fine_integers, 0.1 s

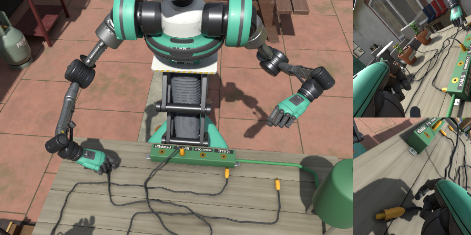R 524 -286 14, 0 0 -100, -11 99 0, 48, tips 15 6 117, 14 94 119, 6 43 74, -10 40 66, -21 39 60. L 402 347 196, 28 -30 -91, -61 68 -41, 18, tips 17 -24 106, 17 -70 108, 6 -43 74, -10 -40 66, -21 -39 60. Base. Camera 1066 112 1035, -62 -10 -78, -11 99 -4
52411,-28594,1444,-1659,31364,-31,4781,1502,565,11709,1426,9353,11889,591,4337,7383,-1000,4029,6592,-2137,3932,5956,40221,34686,19619,-10425,27314,-5792,1762,1719,-2398,10639,1686,-6973,10785,633,-4347,7441,-986,-4013,6628,-2145,-3934,5974,0,0,0

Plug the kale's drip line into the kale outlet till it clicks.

52113,-28572,2138,-3999,31150,-63,3102,1602,1765,10609,1626,7853,10789,589,4338,7380,-1009,4036,6624,-2107,3934,5958,40149,34777,19595,-10439,27287,-5806,1792,1722,-2390,10641,1651,-6983,10786,631,-4403,7382,-996,-4089,6631,-2102,-3930,5904,-9,-6,-2
